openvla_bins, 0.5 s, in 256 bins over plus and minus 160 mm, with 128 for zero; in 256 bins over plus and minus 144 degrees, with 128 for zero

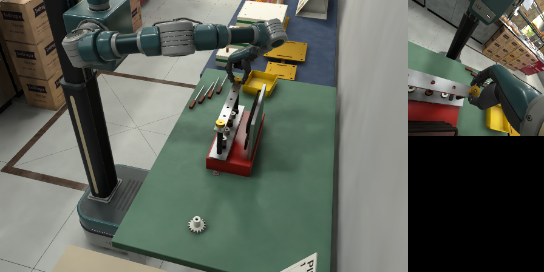R 120 -203 1355, -2 76 65, -85 -35 39, 24, tips 15 26 125, 25 63 126, 6 67 125, -10 40 66, -21 39 59. Base. Camera 918, 1 -76 -65

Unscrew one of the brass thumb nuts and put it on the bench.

129 127 128 129 97 101 18 129 139 124 127 122 126 128 122 126 128 128 124 129 129 125 128 128 128
